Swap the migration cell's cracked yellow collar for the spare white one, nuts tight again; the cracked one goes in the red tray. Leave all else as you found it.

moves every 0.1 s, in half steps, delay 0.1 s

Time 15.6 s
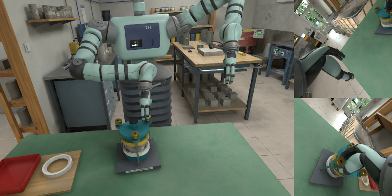C525 R493601416500600500478500403021t513523604i520558605m504555605e424550440 L582569431500600500519500598055t513495605i520427606m505427605e609479507

Rt502521492i498486496m500490496
R498496502500498500500
R498498502500492500500
R498498502500482500500
R498496502500464500500t502523492m500489496
R498498502500444500500t502527490i498484495m500488495
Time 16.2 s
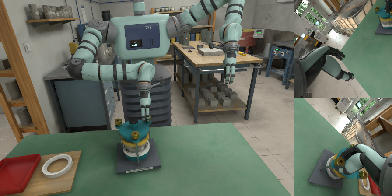C525 R493601416500600500493500400021t515522604i520558605m505554605e420549440 L582569431500600500519500598055t513495605i520427606m505427605e609479507

R500498502500430500500t501530487i498482494m500487494
R502498502502422500500t499531487i498481494
R502498502502418500500t496531487
R504496504500422498500t494530487m500489495 L502498504
R504496504500452498500t493529487
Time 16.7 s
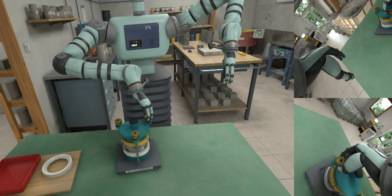C525 R493601416500600500560500420021t516523604i521558606m504555605e407541441 L581569431500600500519500598055t513495605i520427606m505427605e609479507

Rt496528488i497482494
R498498502500496500500t500526490i497484495m501488495
Rt502524491i497486495
Rt503522492i497486496m501488496
R498498502502498500500t503521493i497487496m500489496e502490496
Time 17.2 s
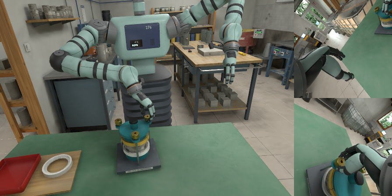C525 R494601416500600499566500425021t510523604i522557605m505556605e406540441 L582569432500600500519500598055t513495605i520427606m505427605e609479507

R498498502502478500500
R498498504500454500500t504520493
R498500504500434502500t504521493
R496500504502424502500t505523492i497486496
R496498502502422500500t505527490i497484495m500486495
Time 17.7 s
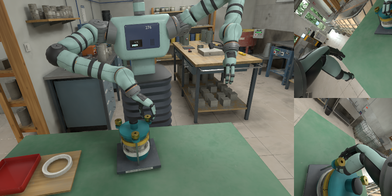C525 R494601416499600500590501456021t510523604i521557605m505556605e405533439 L582569431500600500519500598055t513495605i520427606m505427605e609479507

R498498502500426500500t506528488i497483494m500485493
R498498502500452498500m500485494
Rm500486494
hold
hold
